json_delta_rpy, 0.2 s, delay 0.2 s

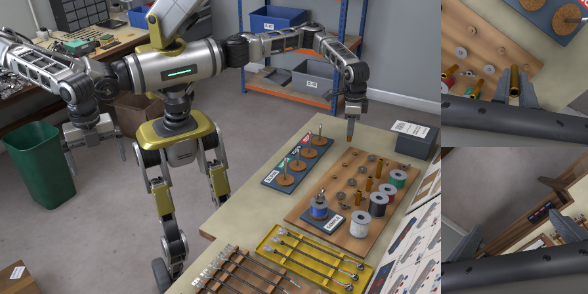R 352 -305 291, 0 0 -100, 0 100 0, 110. L 342 497 133, 1 1 -100, -77 64 0, 14. Base. Camera 1229 -304 868, -77 29 -56, 39 92 -7

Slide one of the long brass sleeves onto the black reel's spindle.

{"left": {"position": {"x": -30.0, "y": -33.8, "z": 13.7}, "grip": 0.00}}
